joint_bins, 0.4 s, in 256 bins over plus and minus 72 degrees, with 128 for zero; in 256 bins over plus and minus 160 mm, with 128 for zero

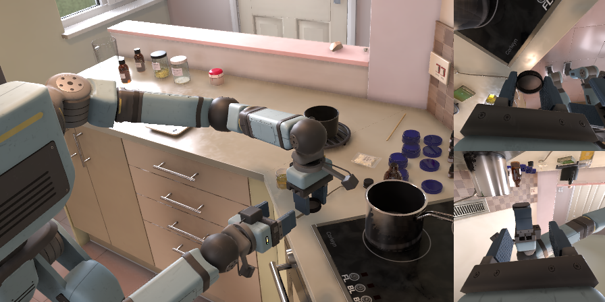R joints 60 1 -74 76 -102 12 -29, 628 257 157, 29 95 -10, -95 27 -14, 66. L joints 64 42 -54 86 69 -105 11, 673 345 141, 0 0 -100, -40 -91 0, 43. Torso joints 338. Camera 994 -487 833, -46 72 -52, 87 47 -11

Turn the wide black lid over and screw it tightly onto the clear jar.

126 113 128 105 127 111 136 179 129 127 126 128 128 128 128 98 128
